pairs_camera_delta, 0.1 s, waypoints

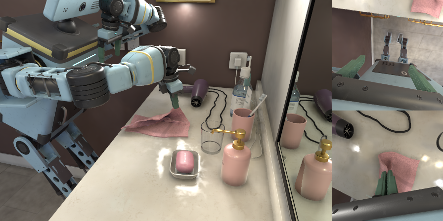R 37 -23 964, 18 79 59, 38 50 -78, 3. L -238 -228 1034, -15 82 55, -36 47 -80, 110. Camera 522, -1 -89 -46

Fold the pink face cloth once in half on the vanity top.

R: position x=+1 y=+3 z=-3 rotation rx=-0.1 ry=+0.0 rz=-0.1 grip=+2 | L: position x=+0 y=+0 z=+0 rotation rx=-0.2 ry=+0.1 rz=-0.3
